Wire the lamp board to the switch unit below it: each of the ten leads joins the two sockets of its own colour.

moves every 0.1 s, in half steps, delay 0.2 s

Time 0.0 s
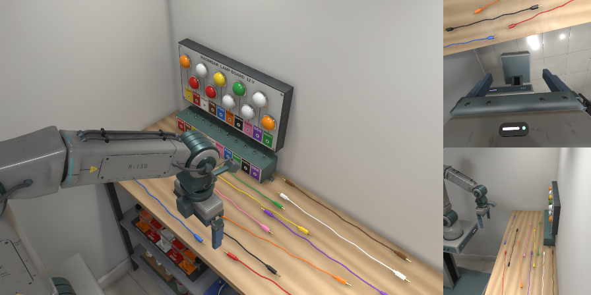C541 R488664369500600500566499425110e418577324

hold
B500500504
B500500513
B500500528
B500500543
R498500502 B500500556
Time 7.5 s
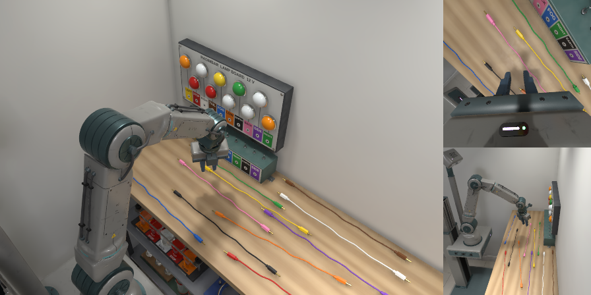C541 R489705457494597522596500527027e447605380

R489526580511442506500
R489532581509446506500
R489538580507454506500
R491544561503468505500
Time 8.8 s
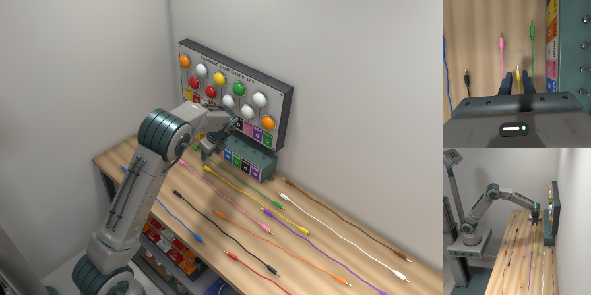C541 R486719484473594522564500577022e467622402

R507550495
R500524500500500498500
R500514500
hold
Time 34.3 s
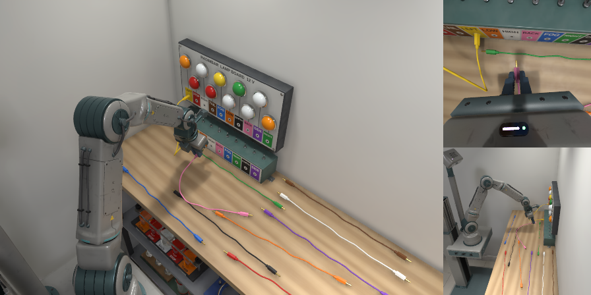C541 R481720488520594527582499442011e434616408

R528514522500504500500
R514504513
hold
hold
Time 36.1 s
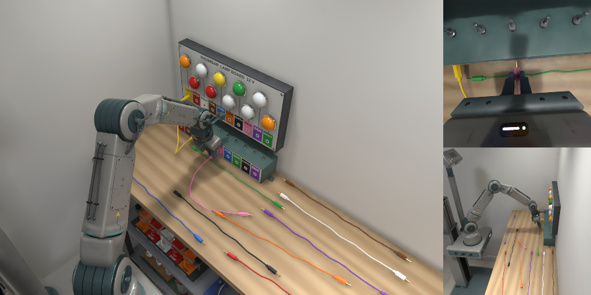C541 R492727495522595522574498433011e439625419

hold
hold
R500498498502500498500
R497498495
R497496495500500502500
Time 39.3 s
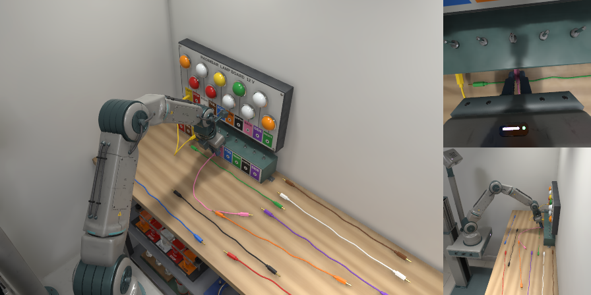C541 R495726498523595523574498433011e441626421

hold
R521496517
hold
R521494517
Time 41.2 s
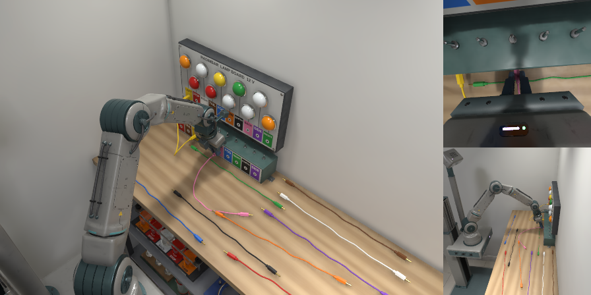C541 R495726498522595523575499433011e441626420

hold
R501488488500502500500
R495468466
R501454435502512498500
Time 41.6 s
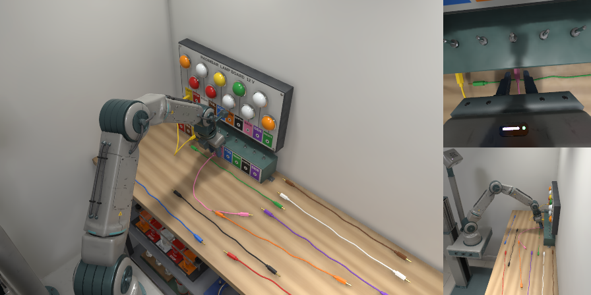C541 R495726498522595522575498434027e441626421

R518456404505526495500
R539470384508542489500
R550482378509550486500
R552490380510556484500
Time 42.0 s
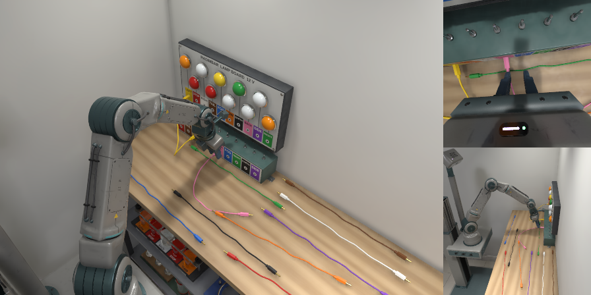C541 R495720489524595522571499429027e438618411

R553496382508558481500
R555500383506558479500
R556504381505558478500e436516523
R553512384502552480500e447526536
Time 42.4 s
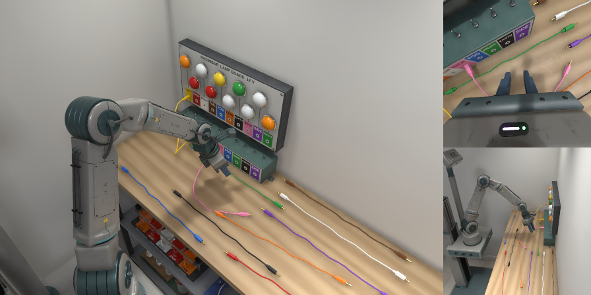C541 R506716462542589516538499407027e429612402

R549524394501544486500
R540538416500532492500
R528548447499520496500
R512540474498508498495
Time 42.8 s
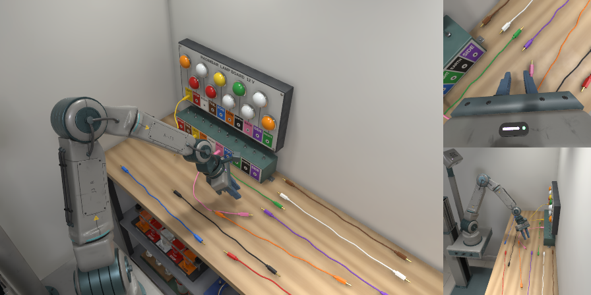C541 R515718439556583501503499400027e420616407

R504522491
hold
hold
hold
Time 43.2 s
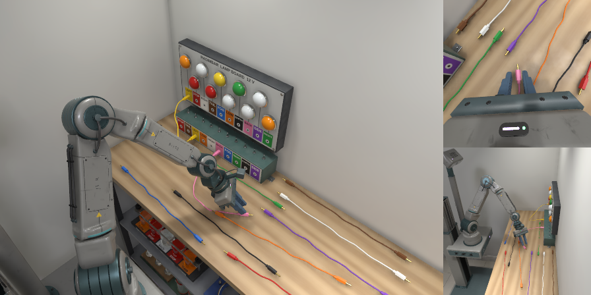C541 R519726432557582496494499400022e422620413

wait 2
R500508500
R500518498
R500526498
R500528500
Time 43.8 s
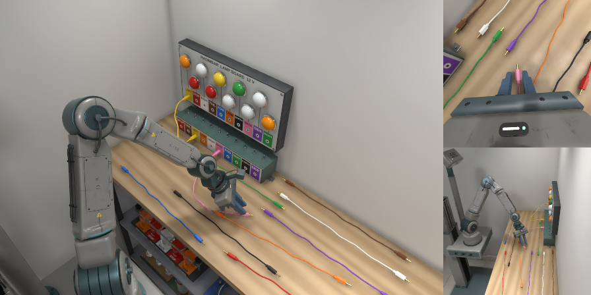C541 R519726431557582496494499400022e423620414

R500522500
R500514500
hold
hold
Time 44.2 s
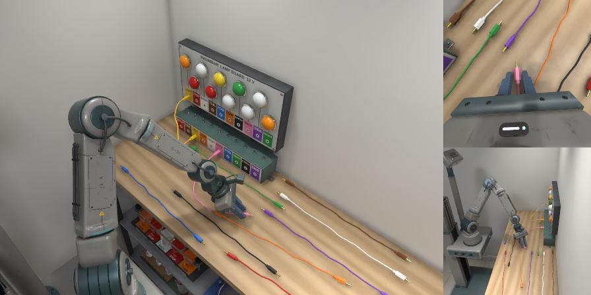C541 R519732431557582496494499400022e424622417

hold
R500500502500500500478
hold
R500500500
hold
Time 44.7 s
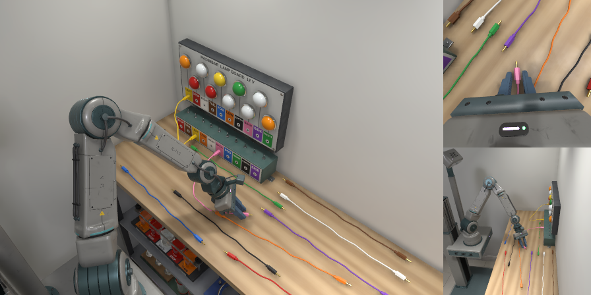C541 R519732431557582496494499400020e424623417

hold
hold
R499468504
R498434510
R494400527
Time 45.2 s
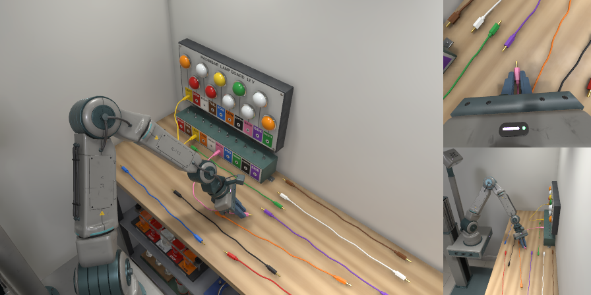C541 R519732431557582496494499400012e424623417

R492390545500496500500
R490388567500478500500
R487396581500458500500
R485412591500444500500
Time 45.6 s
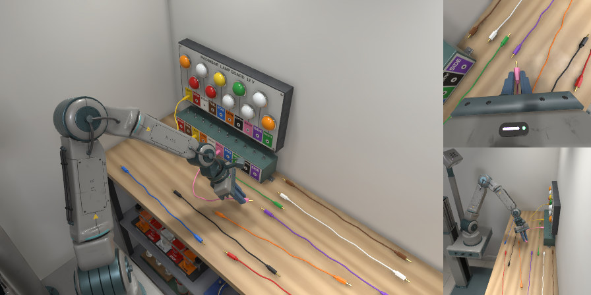C541 R518715436557582496495499400012e419616408

R484428597500440500500
R481444600500438500500
R478456604500438500500
R479478610502440500500
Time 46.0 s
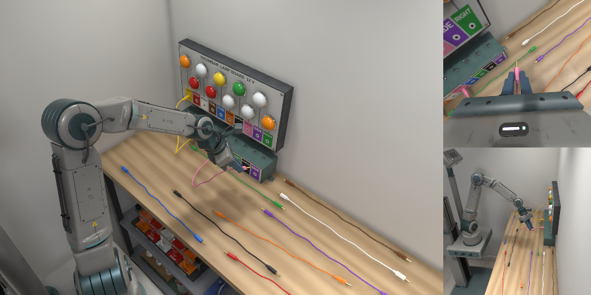C541 R515697454555582515529498404012e423609394

R484498615502444500500
R503516603502458500500
R522524582500472500500
R527522555500486500500
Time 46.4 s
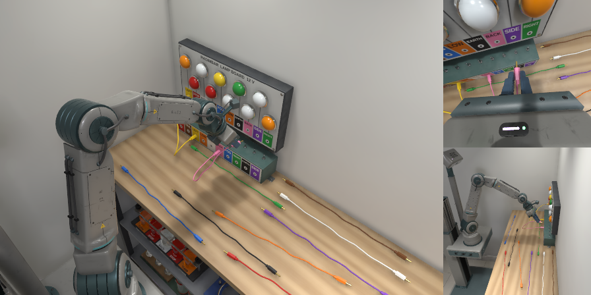C541 R512691472546582534561498421012e432608394

R526514534
R513504515
hold
hold
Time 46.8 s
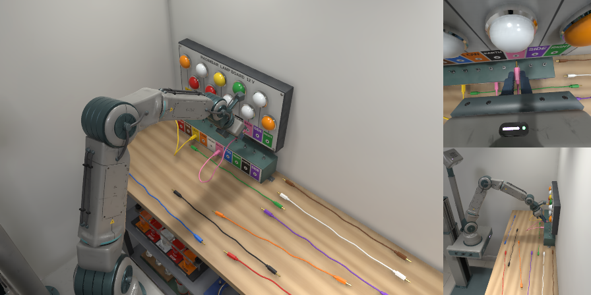C541 R516695488539582541574498433012e440613402

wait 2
R504502501
R505502503
R509500506502500500500
R509498508
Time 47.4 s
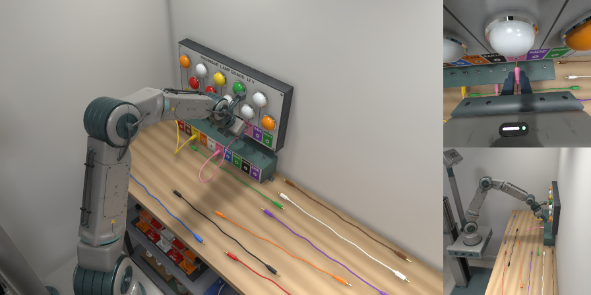C541 R517695489540582541574498433012e440614403

R509498508
R508502510
R510502512
R513502517
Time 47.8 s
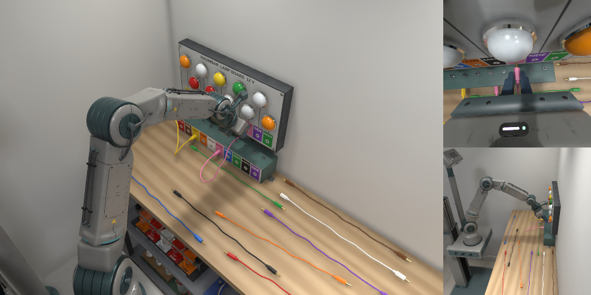C541 R518695490539582542574498433012e442614404

R516502520
R520502523505500497500
R523502525
R526502530508500491500
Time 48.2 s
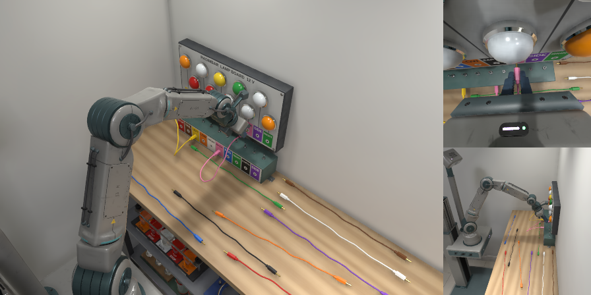C541 R518695490538583540574498433012e442615405

R528500532510500490500
R530500533
R521502519507500495500
R516500512505500495500
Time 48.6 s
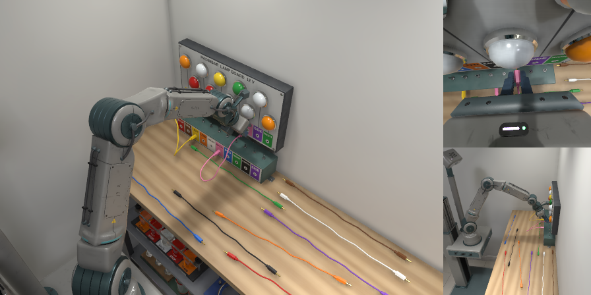C541 R519695491539583541574498433013e443616406

hold
R513500507503500496500
R509500506502500498500
R506500501500500498500
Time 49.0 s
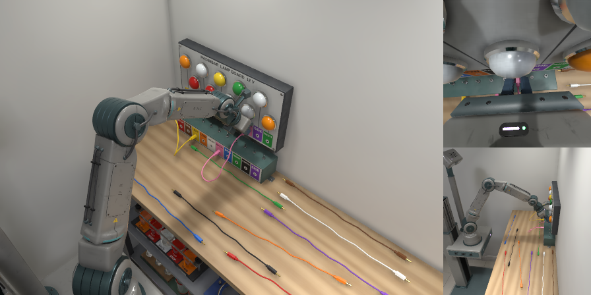C541 R522695494541580543574499433012e444617407

R504500501500500500500
R501500496498500500500
R499500494498500502500
R495500493495500503500
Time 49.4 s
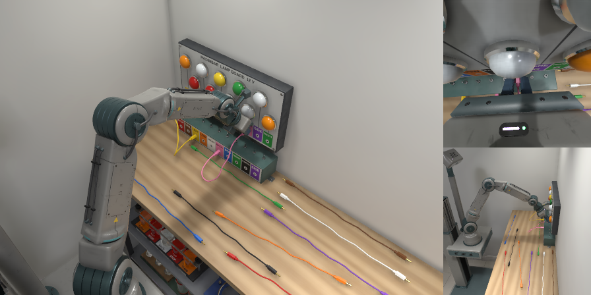C541 R522695494541580543574499433012e444616407

R496502491
R496502491
hold
hold
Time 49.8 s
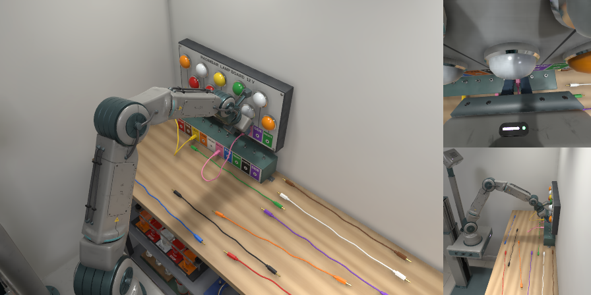C541 R522695494540581543574499433012e444616407

R499502496
R502502498
R504502501
hold
hold
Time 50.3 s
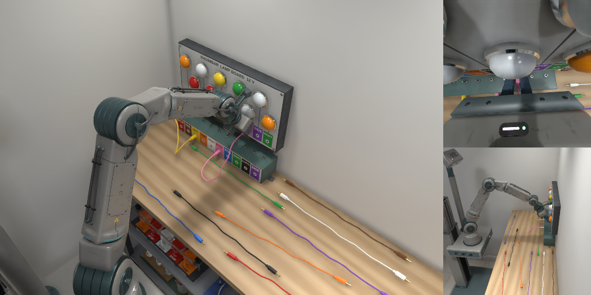C541 R522695494540581542574498433012e444616407

R502502500498500502515
hold
hold
hold
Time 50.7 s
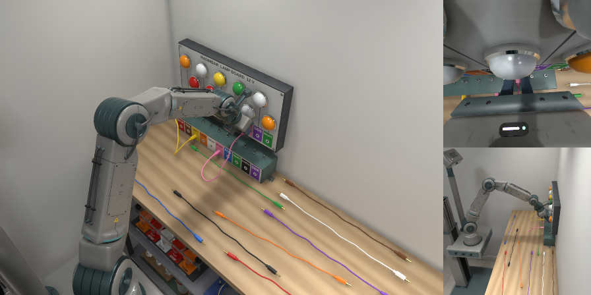C541 R522695494539582542574498433028e444617407

R498496498
R492482480500502500500
R487466456500504500500
R489454426500510500500
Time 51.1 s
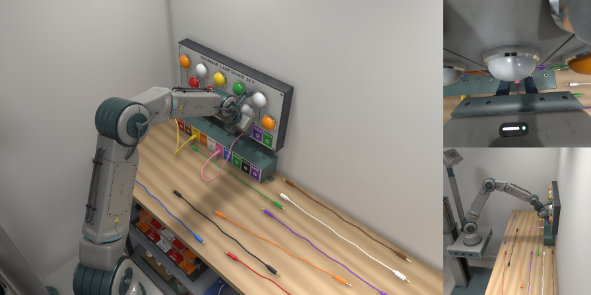C541 R522695494539582541574498433027e444617407

R498450403500520502500
R507452387498528502500
R515458381497534504500
R521466380495538505500
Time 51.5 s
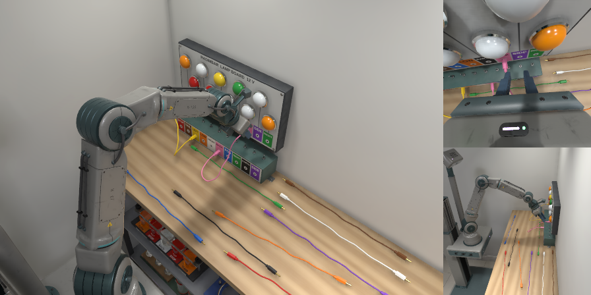C541 R520686478543582538567499426027e439610397

R524470378494542507500
R526474377494546507500
R527480373496548507500
R529486373496550509500
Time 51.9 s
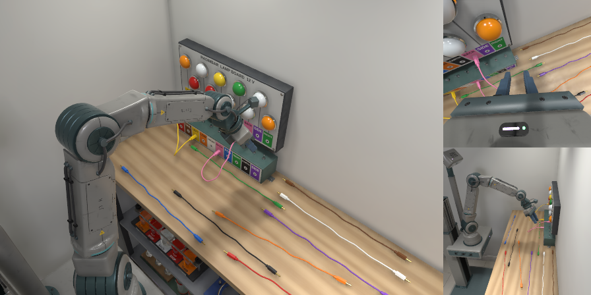C541 R524679454548585524546499411027e435605383

R529490373496550509500
R529498373498552510500
R527506371498552510500
R527520373498552510500
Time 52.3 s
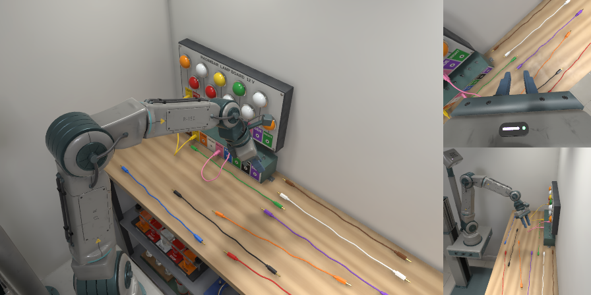C541 R529676428547588506514499401027e435602372

R525534381500552510500e504500503
R524554388500550508500e504504528
R519570400502548509500e508508551
R517588412502544509500
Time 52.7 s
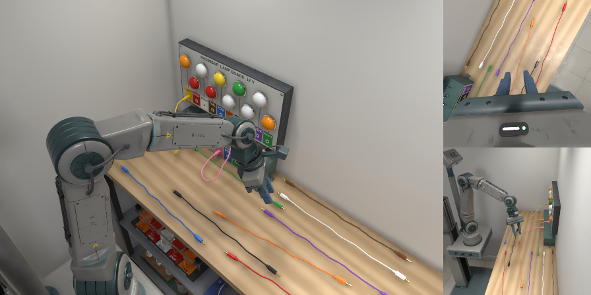C541 R534681403540591490478499403027e437602367

R513602427503542507500
R509612447501538504500
R506614460502534502500
R503608476502528502500
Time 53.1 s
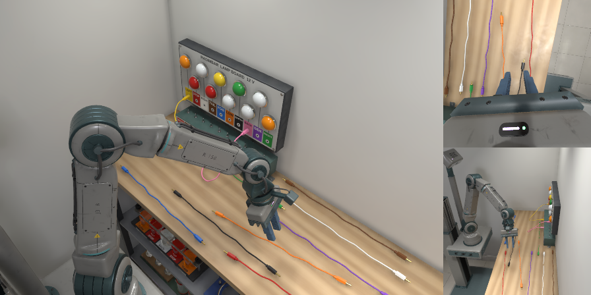C541 R536700387531593481449499414027e440604380

R501598484502522502500
R499578494500514500500
R499558496500506500495
R498532500
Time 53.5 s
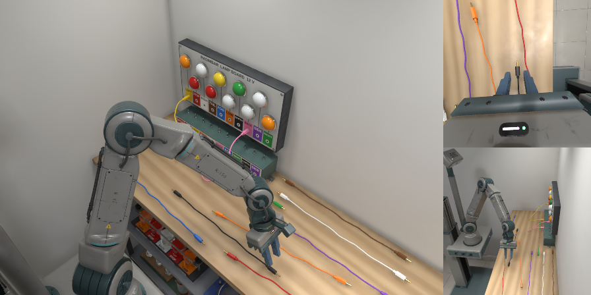C541 R537721382525594476434499425027e450612396

hold
hold
hold
hold
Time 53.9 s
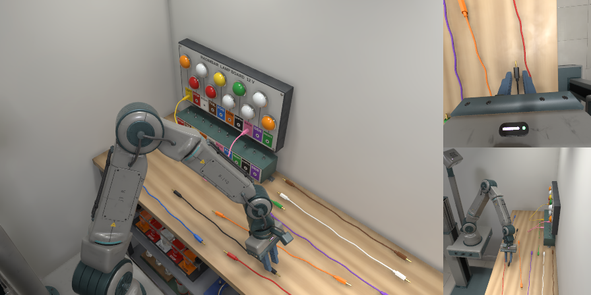C541 R537727381525594476433499426022e455615400

R500500500
R500504502
R502510502
R502512502500502500500
R502512502
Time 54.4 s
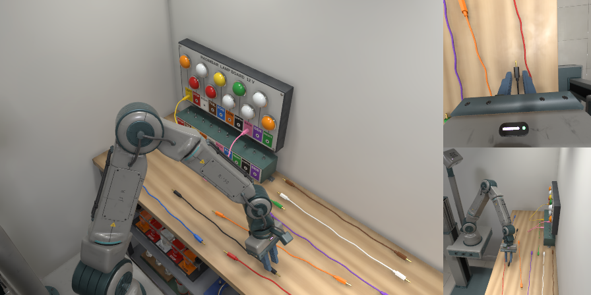C541 R537727382525594476433499426022e455615400

R500510502
R500510500
R500510498
R500510500
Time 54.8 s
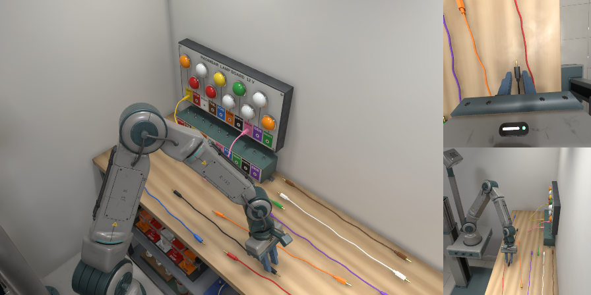C541 R537729382525594476433499426022e456616401

R500510500
R500510500
R500510500
R500508500
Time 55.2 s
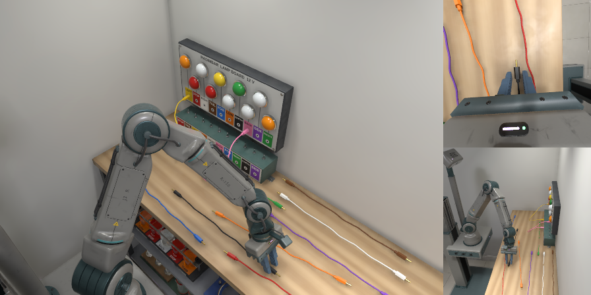C541 R537731382525594476433499426022e457617402

hold
hold
R500500500500500500478
hold
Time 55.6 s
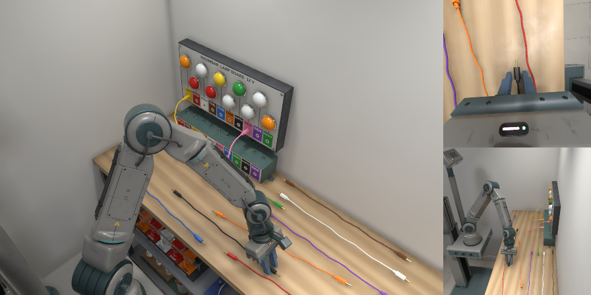C541 R537733382525594476433499426022e458618403

hold
hold
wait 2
R492476511500498500500
R482450525500494500500
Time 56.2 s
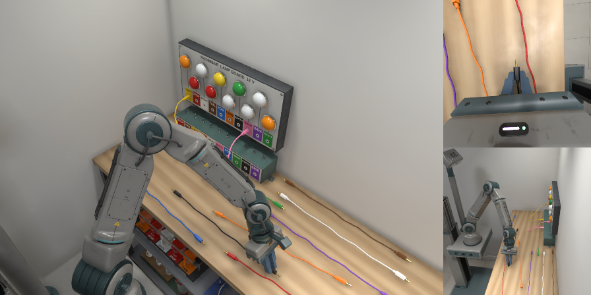C541 R537733382525594476433499426012e458618403

R467430552500480500500
R454428574500468500500
R444432590500456500500
R439438595500448500500
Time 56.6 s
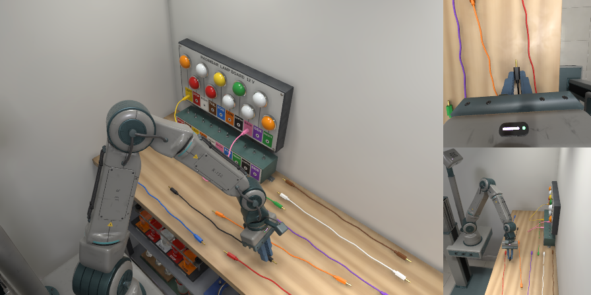C541 R533723389527594478440499420012e450614400

R441446596500444500500
R443450596500442500500
R447452595500440500500
R450452594500440502500
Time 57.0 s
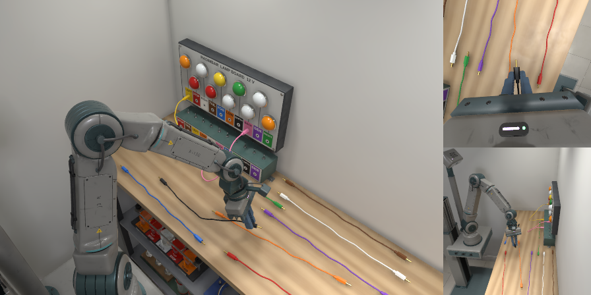C541 R523712406533594487467499406012e436606387

R454452592502442502500
R455452595502442502500
R461448598500440500500
R466446601500440500500
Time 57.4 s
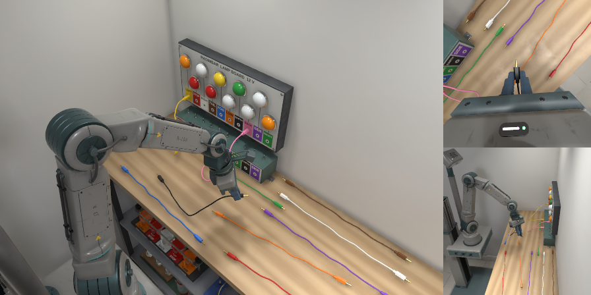C541 R512701428534594503512499401012e434603376

R481444610500442500500
R495450613500444500500
R519468614500448500500
R539492606502456500500
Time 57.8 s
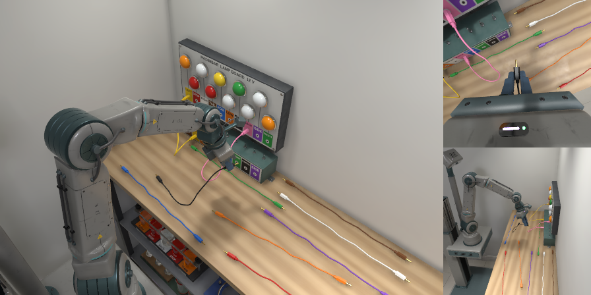C541 R506690449530594516551498414012e433603377

R549526586502470500500
R544554562502482500500
R526584532500490500500e522532562
R511604508
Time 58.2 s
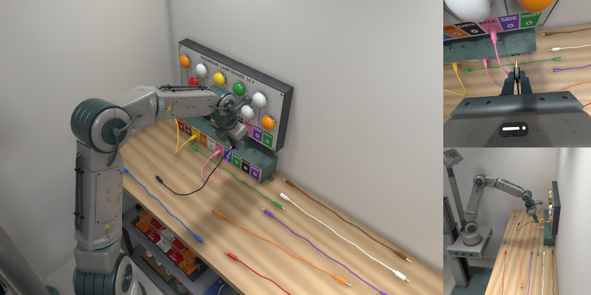C541 R512689467525594523571498430012e438609394

R499616496
R497612493
R498598498
R500578500
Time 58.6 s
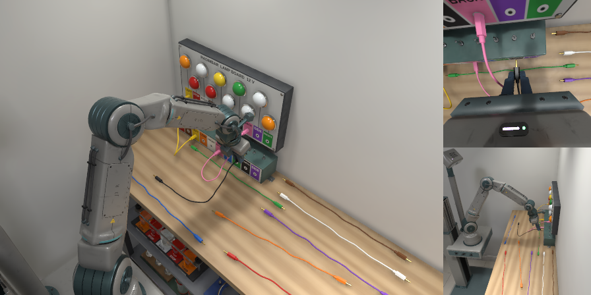C541 R515711471524594524574498433012e442614404

R502552500
R502534500
R500516500
hold
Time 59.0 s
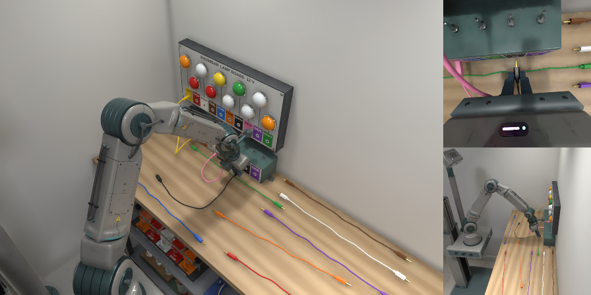C541 R515725471524594524574498433012e446619410

hold
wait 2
R502498500
R504498503
R505498507
